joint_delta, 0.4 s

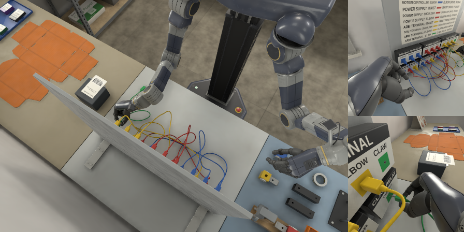R joints 10 21 -26 91 -36 -86 112, 571 -256 79, 61 2 -79, 3 -100 0, 3, tips 17 34 124, 16 59 125, 7 45 63, -10 43 56, -22 42 51. L joints 60 47 -10 90 79 -115 -6, 422 361 271, -3 -61 -79, -95 25 -16, 11, tips 15 -28 124, 15 -65 125, 7 -43 74, -10 -40 66, -21 -39 59. Torso joints 529. Base. Camera 738 181 1056, -31 -23 -92, -54 84 -3

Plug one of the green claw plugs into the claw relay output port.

R508495500502504518482497t500507498i501493498m500500500r500500500l500500500 Lt500500500i501501500m500500499r500500500l499500500 B500500500
